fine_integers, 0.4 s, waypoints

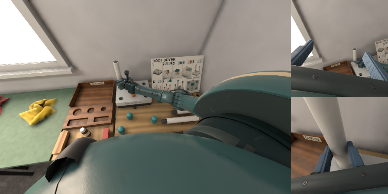R 700 -182 914, 94 8 -33, 8 -100 -1, 34. L 424 144 1418, 80 -57 -18, -59 -71 -38, 110. Base. Head -32 50. Camera 94 -40 1419, 54 -33 -77, -52 -85 0
69976,-18167,91446,-25154,-911,-17831,3435,42352,14443,141819,20189,-11228,19164,11000,0,0,0,-5521,8797

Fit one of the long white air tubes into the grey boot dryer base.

69990,-18163,91445,-25159,-921,-17837,5235,42364,14431,141815,20189,-11229,19162,11000,-1,1,1,-5521,8797
